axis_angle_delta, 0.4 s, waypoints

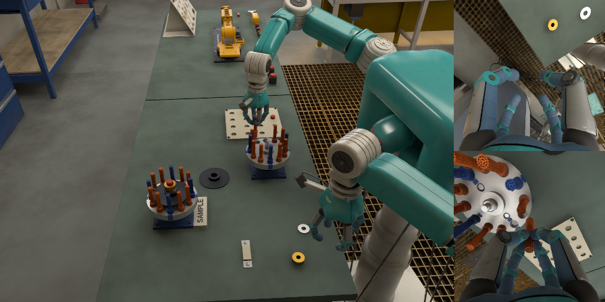R 433 -296 151, 0 0 -100, 2 -100 0, 6, tips 0 -9 123, 10 0 122, 0 10 123, -9 0 123. L 421 296 259, 1 0 -100, 0 -100 0, 45, tips 0 29 123, 29 0 123, 0 -29 123, -29 0 123. Base. Camera 722 765 890, -14 -77 -62, -98 19 -2

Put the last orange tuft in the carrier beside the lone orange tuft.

right position: -0.2 1.9 -0.6; rotation: 0.57 0.37 -0.73 0.9; gripper: 0.0; thumb: 0.0 1.2 -0.7; index: -1.5 0.0 -0.9; middle: 0.0 -1.8 -1.1; ring: 1.8 0.0 -1.1
left position: 0.1 -0.1 0.0; rotation: 0.32 0.94 0.12 0.6; gripper: 4.5; thumb: 0.0 0.0 0.0; index: 0.1 0.0 0.1; middle: 0.0 -0.1 0.1; ring: -0.1 0.0 0.1
base: 0.0 0.0 0.0
